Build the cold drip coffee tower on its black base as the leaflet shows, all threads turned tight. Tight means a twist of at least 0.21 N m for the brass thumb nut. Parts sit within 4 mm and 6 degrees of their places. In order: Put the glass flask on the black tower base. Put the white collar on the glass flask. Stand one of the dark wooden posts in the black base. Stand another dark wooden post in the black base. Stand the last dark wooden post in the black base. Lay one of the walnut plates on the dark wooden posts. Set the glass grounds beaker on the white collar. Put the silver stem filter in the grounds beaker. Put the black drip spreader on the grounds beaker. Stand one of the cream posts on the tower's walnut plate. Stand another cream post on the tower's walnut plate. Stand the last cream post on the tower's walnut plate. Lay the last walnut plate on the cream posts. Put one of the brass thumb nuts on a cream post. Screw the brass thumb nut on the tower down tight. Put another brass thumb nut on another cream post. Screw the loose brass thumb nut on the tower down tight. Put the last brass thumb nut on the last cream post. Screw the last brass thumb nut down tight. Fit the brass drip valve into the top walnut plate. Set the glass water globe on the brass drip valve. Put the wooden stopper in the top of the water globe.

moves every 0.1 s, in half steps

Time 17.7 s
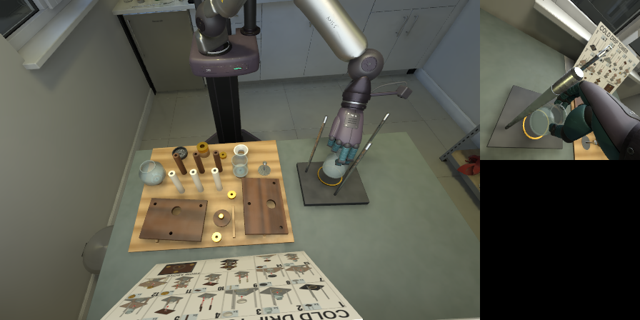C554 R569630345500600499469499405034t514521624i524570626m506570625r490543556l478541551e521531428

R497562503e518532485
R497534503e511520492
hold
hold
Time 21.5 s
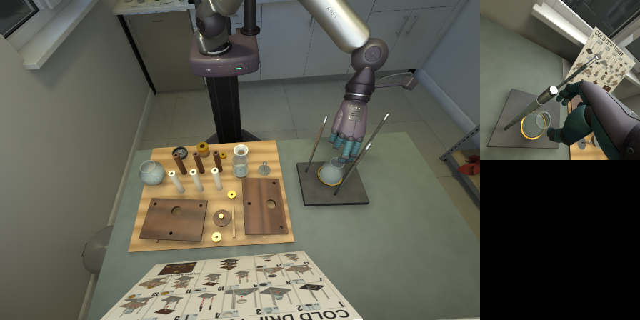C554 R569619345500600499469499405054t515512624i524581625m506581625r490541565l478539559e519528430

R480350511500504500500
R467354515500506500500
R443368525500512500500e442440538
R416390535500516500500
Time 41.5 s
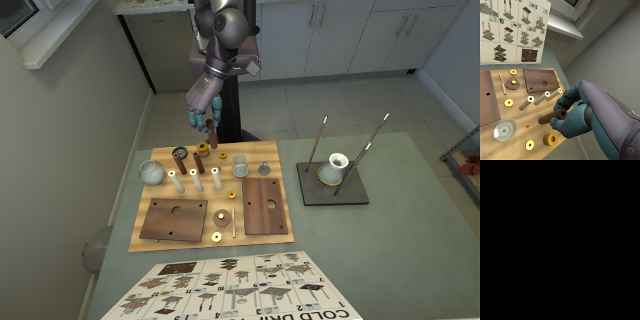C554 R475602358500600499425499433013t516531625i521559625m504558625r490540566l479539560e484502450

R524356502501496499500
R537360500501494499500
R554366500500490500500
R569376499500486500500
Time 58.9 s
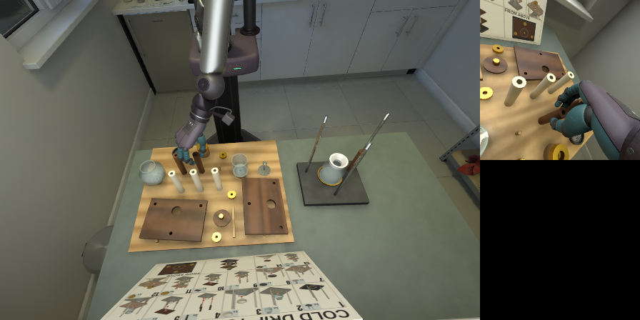C554 R459639357500600500425500434021t516531625i522568626m505568626r490540566l479539560e495516427

Ri500497500m499496500
Ri500497500m499495500
Ri500497500m500495499
Ri500497500m500495499
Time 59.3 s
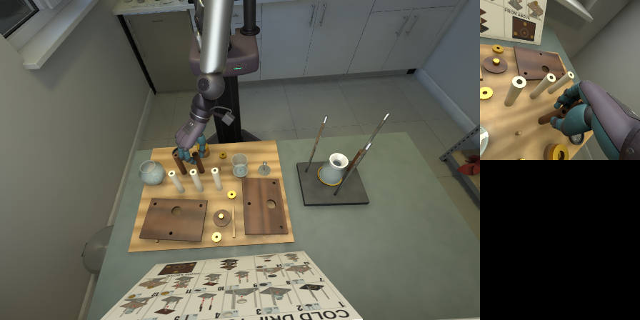C554 R459639358500600500425500434016t517532625i522565626m504563626r490540566l479539560e495516427

Rt499500499i499496499m501494498
Rt499501499i499496500m501494498
Ri500496500m501494498
Rt499504499m500494498
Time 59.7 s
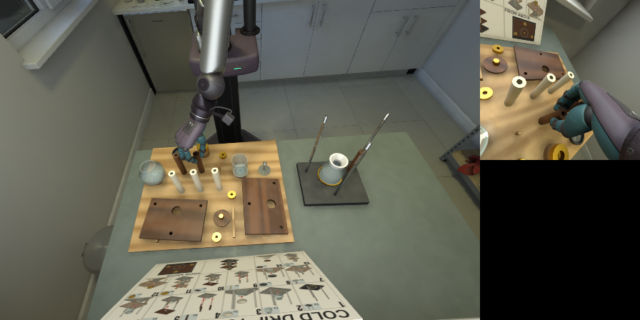C554 R459639358500600500425500434014t516530625i521560626m505559626r490540566l479539560e495516427

Rt498507498m500494497
Rt498509498
R499490501
R499474501
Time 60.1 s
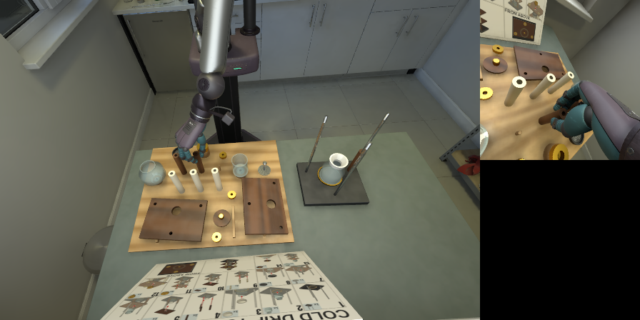C554 R459639357500600500425500434013t516531625i522559626m504559625r490540566l479539560e495516427

R497458503
R497446503500500500500
R499438504
R499428501
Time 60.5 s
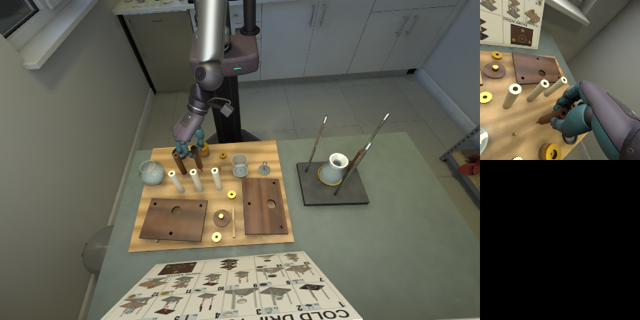C554 R459631358500600500425500433013t516531625i522559626m504559625r490540566l479539560e490511432

R499432501
R499442501
R499462501
R499478501
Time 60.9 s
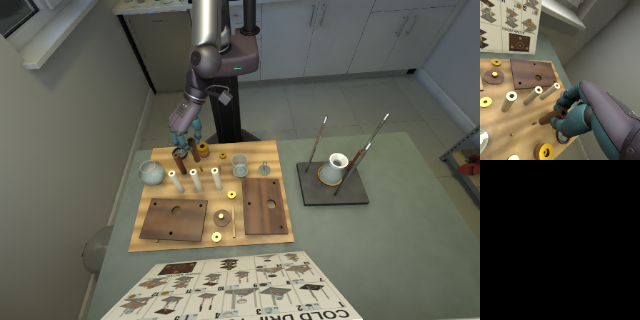C554 R459622358500600500425500433013t516531625i522559626m504559625r490540566l479539560e485507439

hold
hold
hold
hold
R520488497500492500500
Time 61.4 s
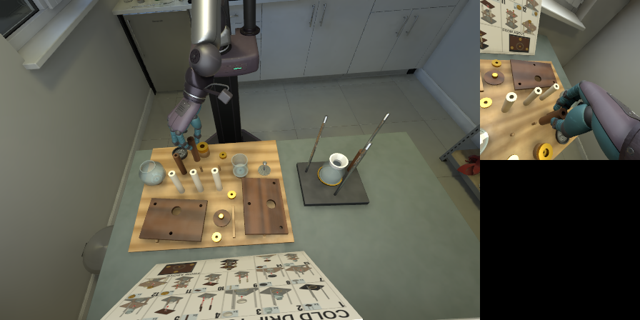C554 R459621357500600500425500433013t516531625i522559626m504559625r490540566l479539560e485506440

R547476490500484500500
R581456482500470500500
R605444475500462500500
R622434469499456499500
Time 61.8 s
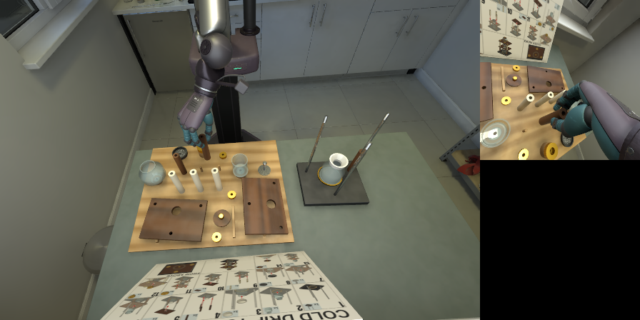C554 R471615354500600500437500423013t516531625i522559626m504559625r490540566l479539560e484505443

R629432468500454500500
R632430468500452497500
R632430468501452499500
R632430468500452497500
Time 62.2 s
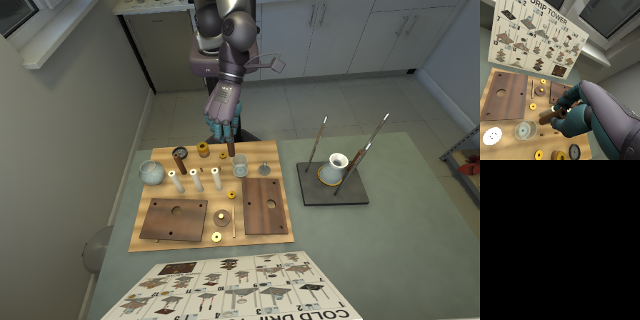C554 R492604349500600501458501409013t516531625i522559626m504559625r490540566l479539560e483503447

R629430468499452499500
R629432468499452499500
R629430468500452497500
R632430468501452499500e494510469
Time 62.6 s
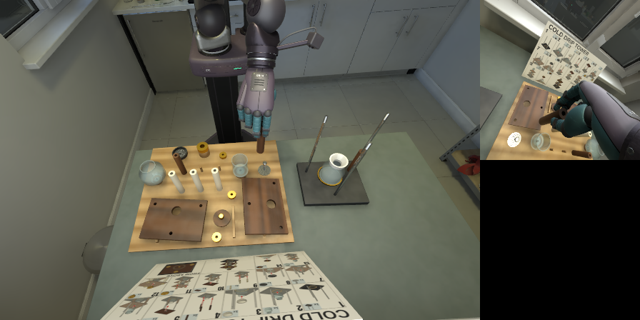C554 R513593343501600501484501401013t516531625i522559626m504559625r490540566l479539560e483504446

R630430469501452499500
R629430468500452497500
R629430468500452497500
R629430468499452499500
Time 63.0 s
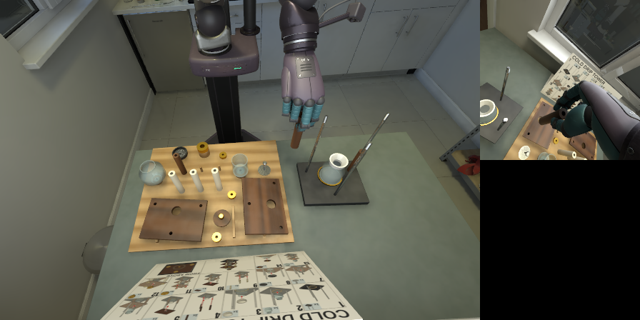C554 R534583338501600501510501400013t516531625i522559626m504559625r490540566l479539560e483506439

R630430469499452499500
R630430469499452499500
R627430469500452497500
R619436469500454497500
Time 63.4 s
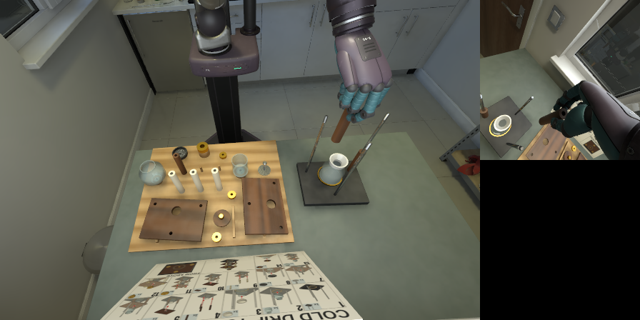C554 R555572332500600502536501407013t516531625i522559626m504559625r490540566l479539560e487513429

R606444474500460497500
R582464481500468497500
R558484487499478499500
R531508494
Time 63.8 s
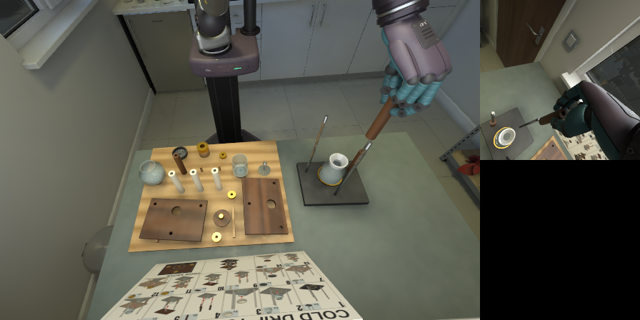C554 R568567329501600502551501414013t516531625i522559626m504559625r490540566l479539560e494522420

R513520499
R501520501
hold
hold
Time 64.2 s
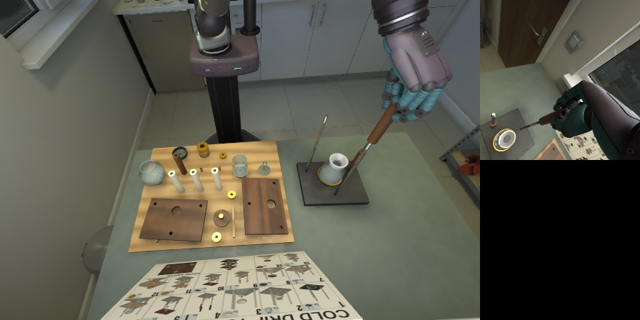C554 R569570329501600501552501415013t516531625i522559626m504559625r490540566l479539560e495523418

hold
hold
R497502503
R497506503
R497512503
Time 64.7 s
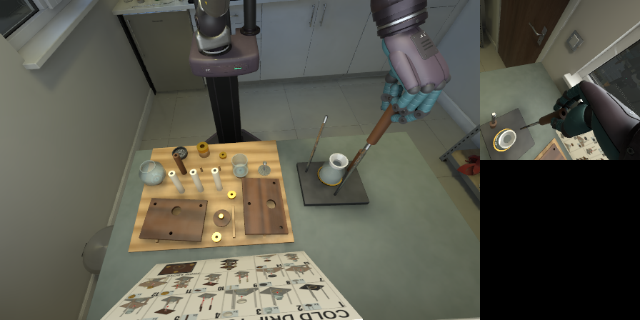C554 R569570329501600502552501415013t516531625i522559626m504559625r490540566l479539560e495523419

R497516503
R497518503
R497522503
R497522503
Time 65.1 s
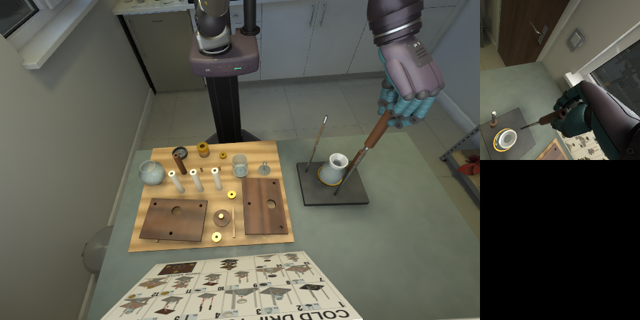C554 R569574329501600501552501415013t516531625i522559626m504559625r490540566l479539560e495523418

R496522501
R497520503
R497518503
R499512501
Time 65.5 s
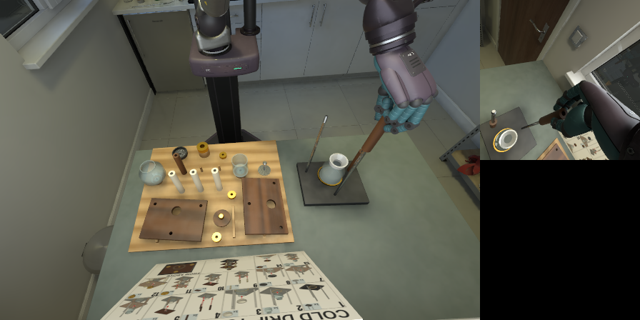C554 R569577329501600501552501415013t516531625i522559626m504559625r490540566l479539560e494523418

hold
hold
R497498503
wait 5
R496496504
hold
hold
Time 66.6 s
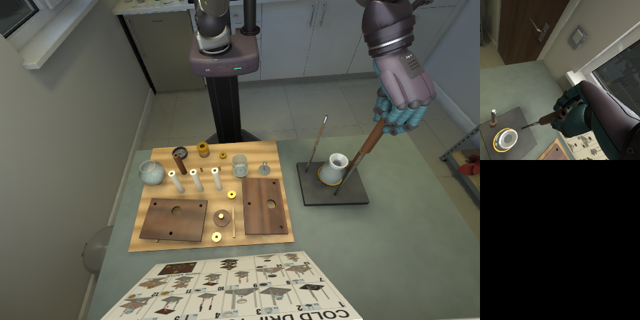C554 R569578329501600501552501415013t516531625i522559626m504559625r490540566l479539560e494523418

hold
hold
R497518500504500496500
R496538499509500489500
R493562499516500479500
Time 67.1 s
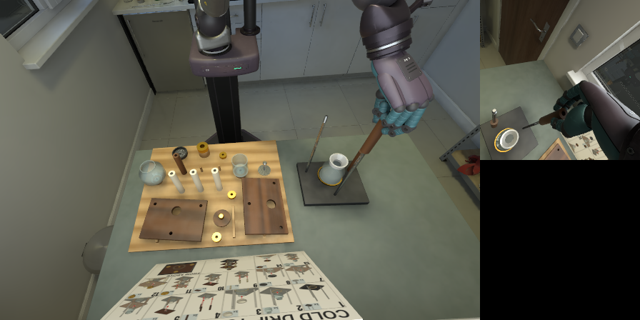C554 R569580329503600503552501415013t516531625i522559626m504559625r490540566l479539560e494523417

R492572497518500470500
R490578499521500468500
R490578499520500466500
R493588499517500472500
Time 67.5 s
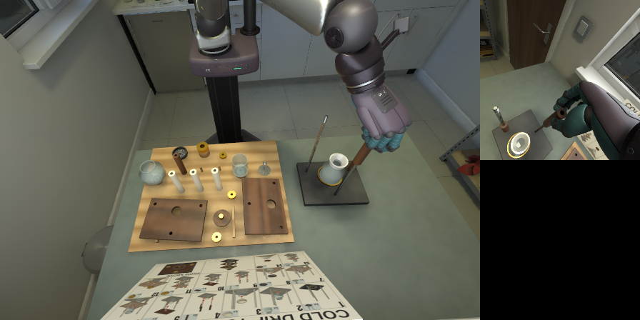C554 R569592328518597514553502415013t516531625i522559626m504559625r490540566l479539560e487527412

R494600500513500476500t498503499m500499500
R496616501509500483500t498504499i499499499
R496624501509502486500t498506499m499498501e475562452
R496628501t499509498i498499499m499496500
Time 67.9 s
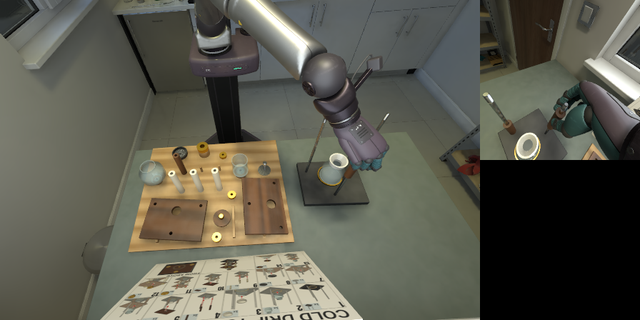C554 R569609328529594520553502415014t514530625i521559625m504560626r490540566l479539560e482535405

R496628501t500511497i499498499m500495499
R496620501t501512497i500497499m501494497
R496608501
R497582503
